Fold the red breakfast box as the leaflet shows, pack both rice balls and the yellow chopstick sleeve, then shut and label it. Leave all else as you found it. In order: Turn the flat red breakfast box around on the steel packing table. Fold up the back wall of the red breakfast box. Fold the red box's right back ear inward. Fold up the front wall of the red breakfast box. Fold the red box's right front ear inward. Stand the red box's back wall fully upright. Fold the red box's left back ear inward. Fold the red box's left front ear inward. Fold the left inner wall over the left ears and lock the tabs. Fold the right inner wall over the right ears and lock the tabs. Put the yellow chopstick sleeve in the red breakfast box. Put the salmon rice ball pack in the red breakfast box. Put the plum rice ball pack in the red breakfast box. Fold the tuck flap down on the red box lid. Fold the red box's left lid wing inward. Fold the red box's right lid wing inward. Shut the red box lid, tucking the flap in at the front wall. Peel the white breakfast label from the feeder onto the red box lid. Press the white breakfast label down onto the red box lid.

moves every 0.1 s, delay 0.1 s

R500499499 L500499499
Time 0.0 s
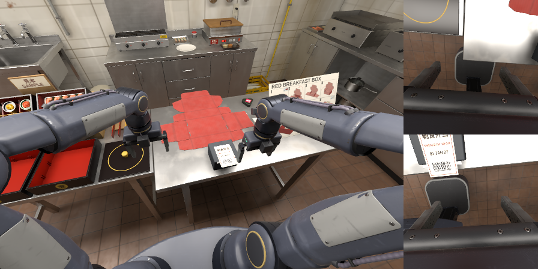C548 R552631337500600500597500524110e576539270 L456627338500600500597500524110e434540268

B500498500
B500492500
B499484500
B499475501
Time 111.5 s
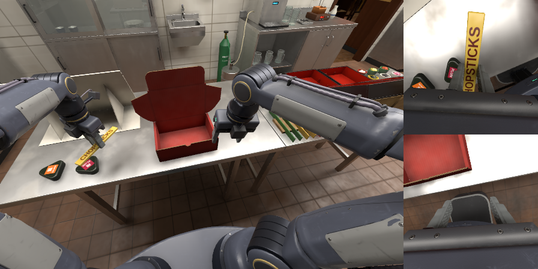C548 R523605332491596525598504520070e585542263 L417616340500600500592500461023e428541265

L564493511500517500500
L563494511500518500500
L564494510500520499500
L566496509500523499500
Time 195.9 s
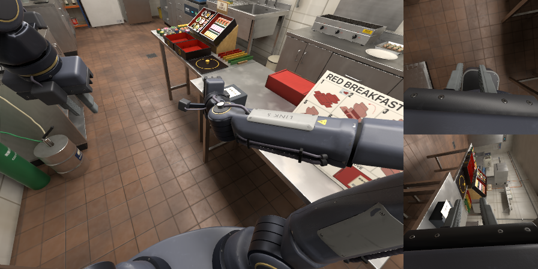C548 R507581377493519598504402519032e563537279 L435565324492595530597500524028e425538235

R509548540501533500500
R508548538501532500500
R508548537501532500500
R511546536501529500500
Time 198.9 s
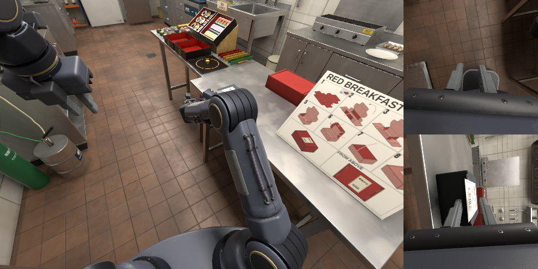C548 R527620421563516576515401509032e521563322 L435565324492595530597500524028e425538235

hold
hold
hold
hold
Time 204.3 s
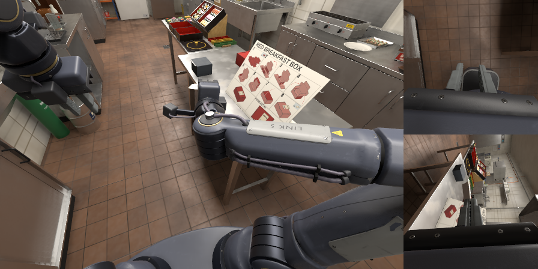C548 R504570357492519598505402520000e581540268 L435565325492595530597500524028e426538233

B456479509
B460481508
B467484506
B472487505
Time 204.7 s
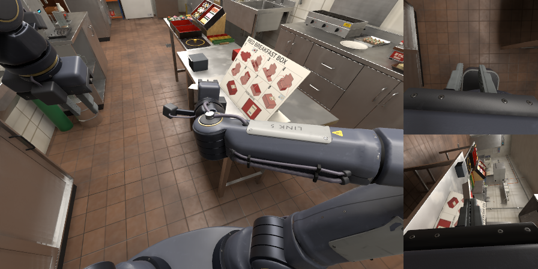C548 R504570357492519598505402520000e580540269 L435565325492595530597500524028e426538234

B479490504
B487494503
B494497501
B497497502
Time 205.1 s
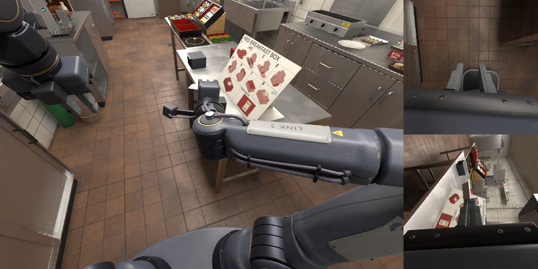C548 R504570357492519598505402520000e579540270 L435565325492595530597500524028e424538236

B496493505
B493487510
B489480514
B486474518
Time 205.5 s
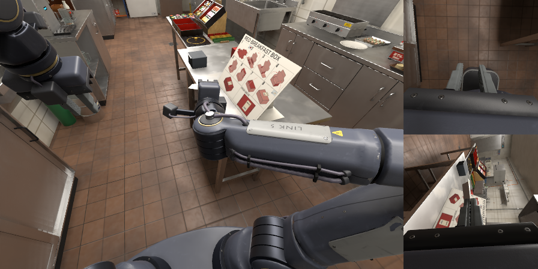C548 R505570357492520598505402520000e581540270 L435565324493595530597500524028e426538234

B483468523
B481464527
B478458531
B475452534
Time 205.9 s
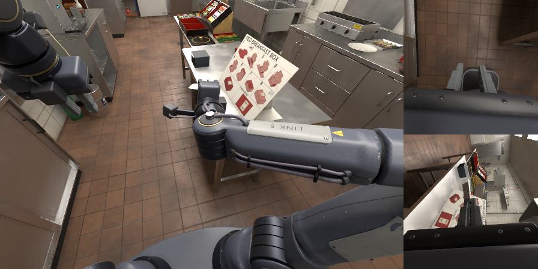C548 R505570357492520598505402520000e582540270 L435565324493595530597500524028e428538234

B473448537
B471445540
B469441543
B468438545
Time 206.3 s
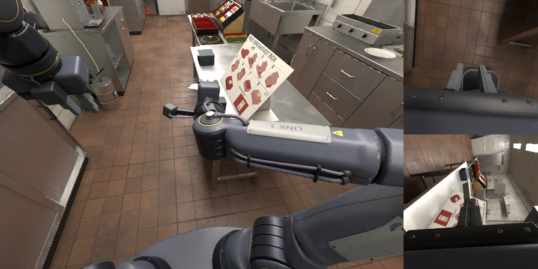C548 R504570357492520598505402520000e582540270 L435565324493595530597500524028e428538233

B467435547
B466433548
B465432549
B465431550
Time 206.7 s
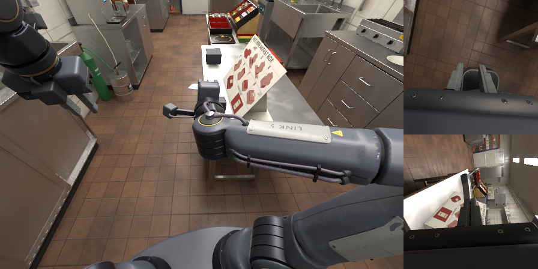C548 R504570357492519598505402520000e582540270 L435565325493595530597500524028e429538233

B464431550
B465432549
B465431549
B467435547
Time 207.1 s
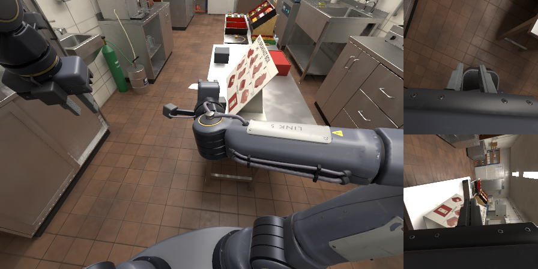C548 R504570357492519598505402520000e582540270 L435565325492595530597500524028e428538233

B467437545
B468439545
B470441542
B472446539
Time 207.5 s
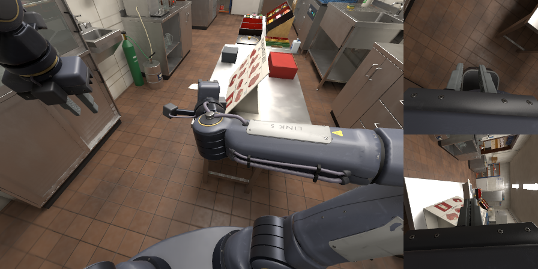C548 R504570357492519598505402520000e582540270 L435565325492595530597500524028e428538234

B474451535
B476455533
B479459530
B482465525
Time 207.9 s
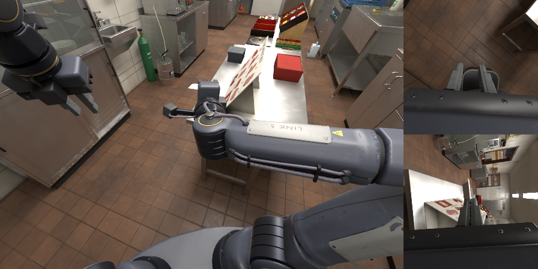C548 R504570357492519598505402520000e581540270 L435565325492595530597500524028e427538234

B484471521
B487478516
B491484512
B494489508
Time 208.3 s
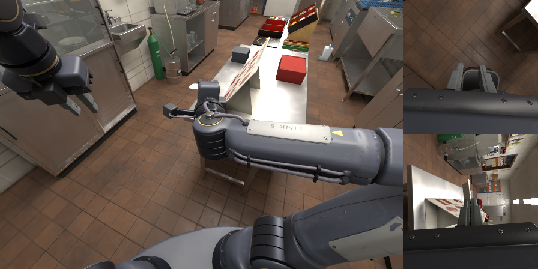C548 R504570357492519598505402520000e579540270 L435565325492595530597500524028e425538235

hold
B498496503
B496493506
B492486511
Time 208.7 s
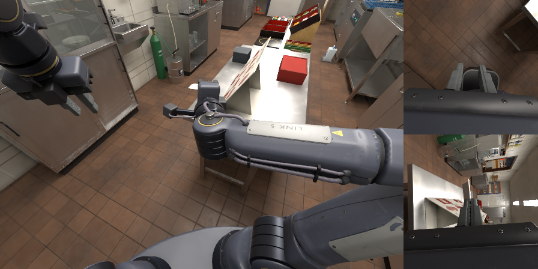C548 R505570357492520598505402520000e580540270 L435565324493595530597500524028e426538235

B488479515
B485472520
B482467524
B480462528
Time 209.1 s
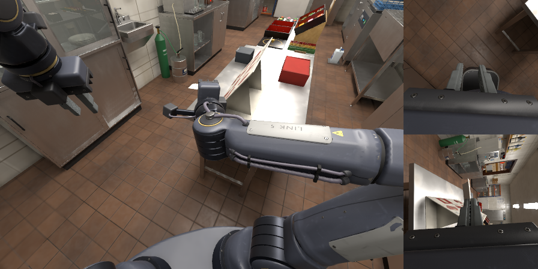C548 R505570357492519598505402520000e581540270 L435565324493595530597500524028e427538234

B477457532
B474452535
B472447539
B470443542
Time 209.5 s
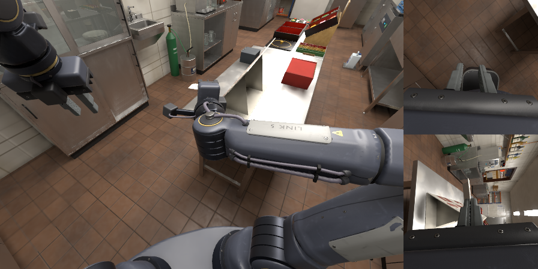C548 R505570357492520598505402520000e582540270 L435565324493595530597500524028e428538233

B469441544
B467436546
B466434548
B465434548
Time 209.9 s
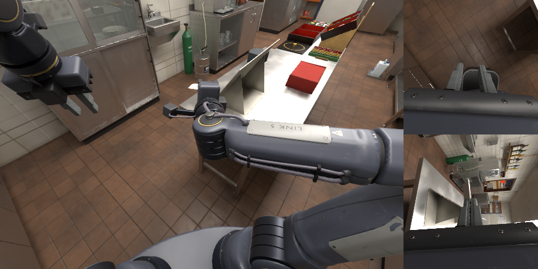C548 R504570357492519598505402520000e582540270 L435565325493595530597500524028e428538233

B464431551
B464430551
B465431550
B465432549
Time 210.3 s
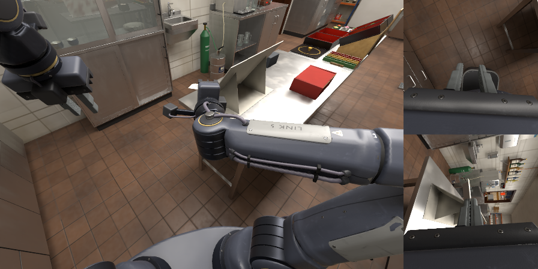C548 R504570357492519598505402520000e582540270 L435565325492595530597500524028e428538233

B465432550
B467435548
B468438545
B469442542
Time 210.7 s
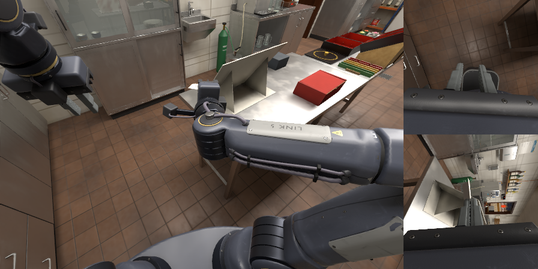C548 R504570357492519598505402520000e581540270 L435565325492595530597500524028e427538234

B470444542
B473448538
B475452535
B477457532
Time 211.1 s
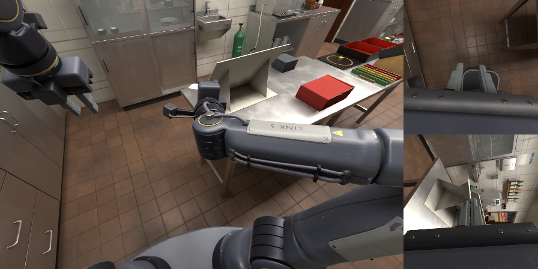C548 R504570357492519598505402520000e581540270 L435565325492595530597500524028e427538234

B480463528
B483469523
B486475519
B488479515
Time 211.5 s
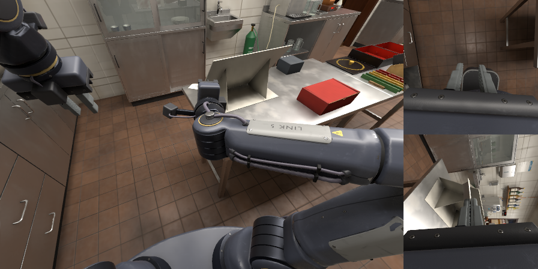C548 R504570357492519598505402520000e580540270 L435565324492595530597500524028e426538234

B492486510
B496492505
B499496502
B500494501
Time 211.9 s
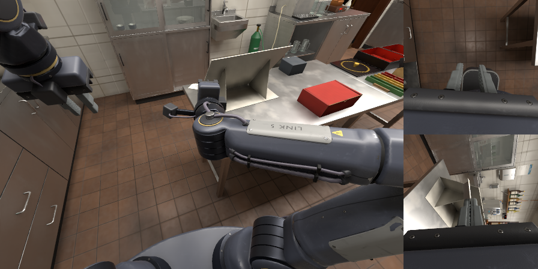C548 R504570357492519598505402520000e579540270 L435565325492595530597500524028e424538236

B501487501
B502478501
B502470502
B502463503
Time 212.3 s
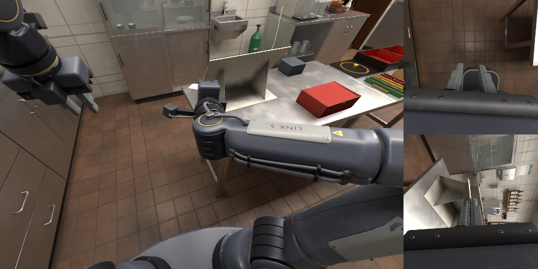C548 R505570357493519598505402520000e581540270 L435565325493595530597500524028e427538236

B503457503
B504450503
B504445504
B505439504
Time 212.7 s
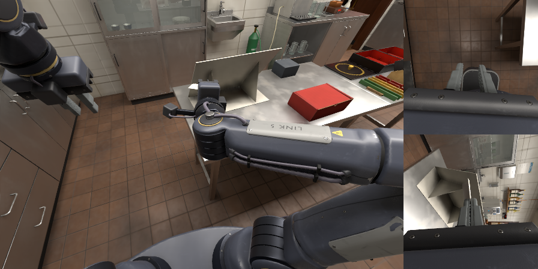C548 R505570357492519598505402520000e582540271 L435565325493595530597500524028e428538236

B505436504
B505431505
B505429505
B506425505
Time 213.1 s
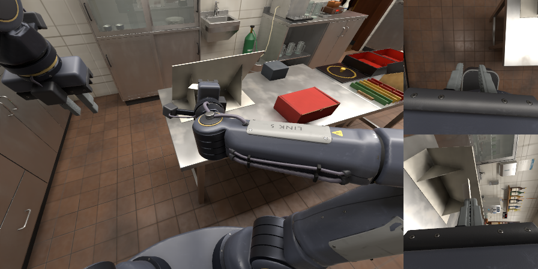C548 R504570357492520598505402520000e583540271 L435565325493595530597500524028e429538236

B506424505
B505423505
B505423505
B505424505
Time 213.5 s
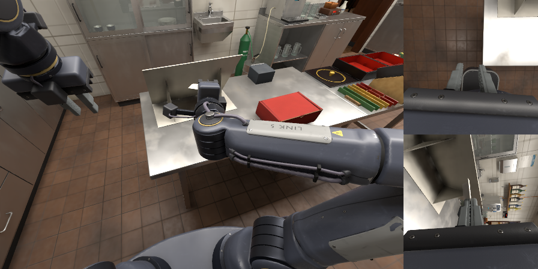C548 R504570357492520598505402520000e583540271 L435565324492595530597500524028e428538236

B506426505
B506429505
B505431505
B505436505
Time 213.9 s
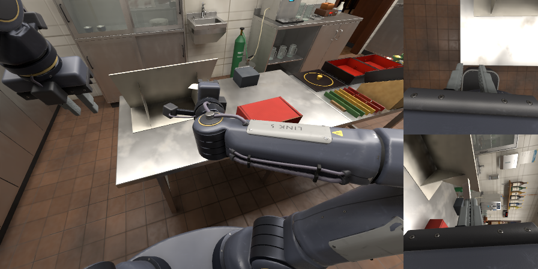C548 R504570357492520598505402520000e582540271 L435565324492595530597500524028e428538236

B504439504
B504445503
B503451503
B503457503
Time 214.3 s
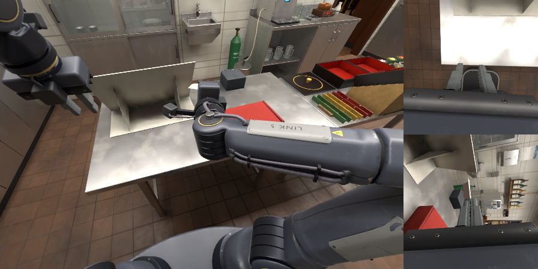C548 R504570357492520598505402520000e581540270 L435565324492595530597500524028e427538236

B503463503
B503470502
B502478502
B501485501
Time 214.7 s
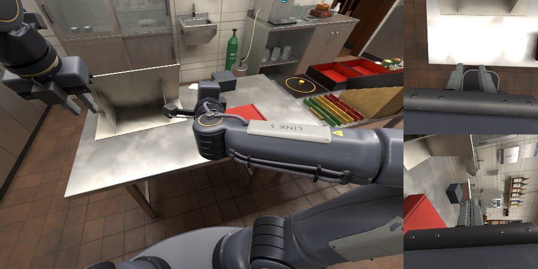C548 R504570357492520598505402520000e579540270 L435565324492595530597500524028e425538235

hold
hold
hold
hold
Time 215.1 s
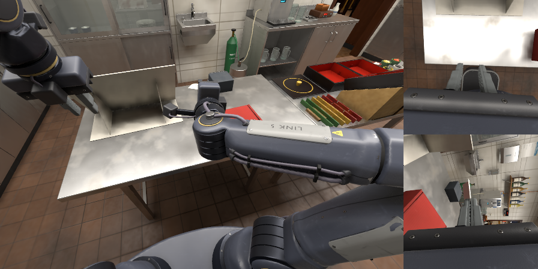C548 R504570357492520598505402520000e579540270 L435565324492595530597500524028e425538235

hold
R511507503500496500500 L521508512502509499500
R520515506500492500500 L540517524505518498500
R528520508500490500500 L552523531506523497500
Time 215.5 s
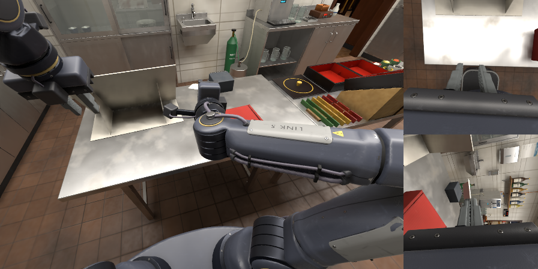C548 R507572358489520597504402520000e584542267 L440567328496595532599499517028e427537237

R527520507500489500500 L552523531506524496500
R525520506500489500500 L551522530506524496500
R525519506500489500500 L550521530506523497500
R526519507500489500500 L551522530507523496500
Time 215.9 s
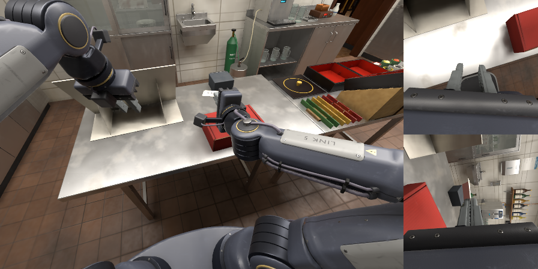C548 R517580361475519595501402520000e593547259 L460577340512592538598494484028e433536245

R526519507500490500500 L551522530507523496500
R524519506500490500500 L550521529506523496500
R525519506500490500500e532526501 L551522530506524496500
R525519506500490500500e539535506 L550522529506524496500
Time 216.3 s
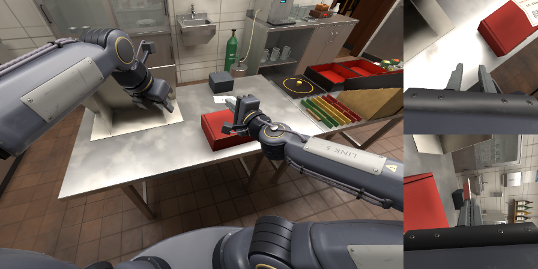C548 R528588364461519590499402520000e603555256 L481586353529588539588492453028e440536258

R525520507500489500500e540540507 L551522529507524496500
R525520507499490500500e532538504 L550521528507523496500
R525520507499490500500 L549521527506523496500
R525519506500490500500 L549521527506523497500
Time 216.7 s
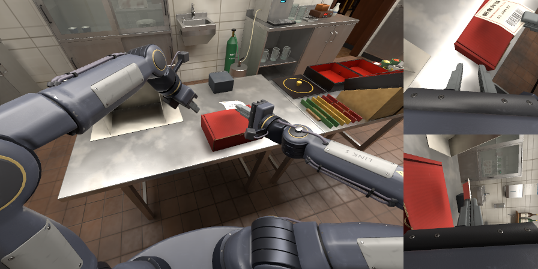C548 R538596367448520583496402521000e617570258 L501595365545583534567494426028e447542275

R524518505500490500500 L549521527506523496500e521526547
R515511503500494500500 L549521527507523496500
R506504500e500500500 L545520525506522496500
L528512515504514497500
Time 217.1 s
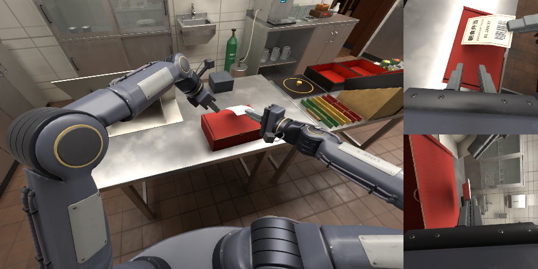C548 R545602369439519577494402520000e619575258 L521605377558578523539498408028e455554294

L510504505
hold
hold
hold
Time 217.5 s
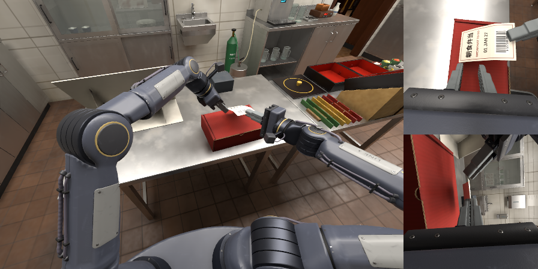C548 R546603369439519577494402520000e619574257 L526607380561576520531500405028e457557297

hold
R498499499 L499499499
L499498499
hold
hold
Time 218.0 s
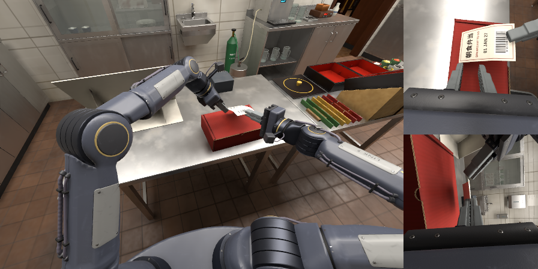C548 R545603369439519577494402520000e619574258 L526607380561576520531500405028e457557297

hold
R500509499500499500500
R500519499500498500500
R500523498e511519507
R499520496e509517505 L502501499
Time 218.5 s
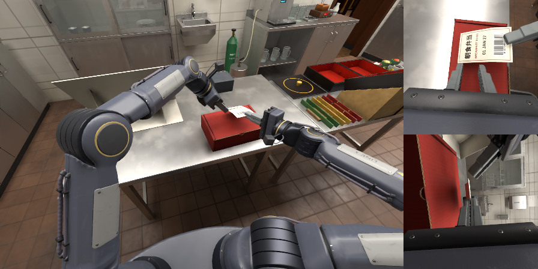C548 R546608369438519576494402520000e622580260 L526607380561576520531500405028e457557297

R500517495e508516501 L514507504
R500515496e507516502 L529515509500499500500
R501515497e506514501 L535519511
R501513497 L531519509501499500500
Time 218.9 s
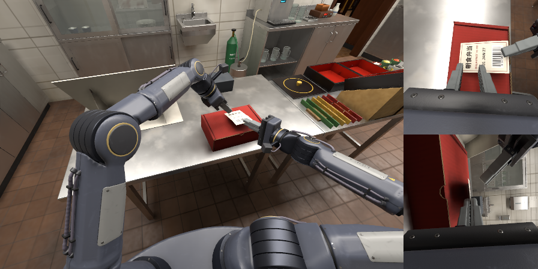C548 R546615368438519576494402520000e625586260 L534611382561577520532499405028e464562301

R500508497 L518517505
L506515501
L499511499
L499509499
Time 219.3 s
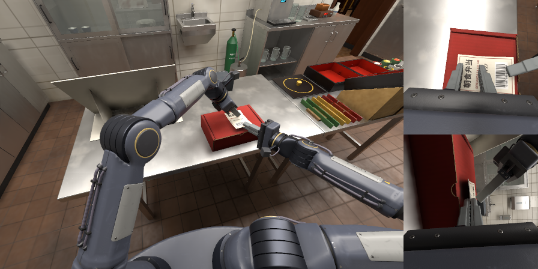C548 R546618367438519576494402520000e626589260 L540618385561577521533500405028e467566303

L499505499
hold
hold
R499497499501499500514
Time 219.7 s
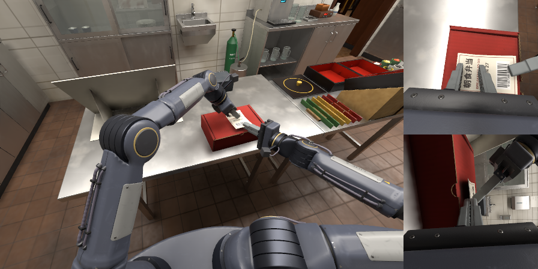C548 R546618368438520576493402520000e626588261 L540619385561576521533500405028e467566304

hold
R499496498
R500496497
R506497491 L500504499
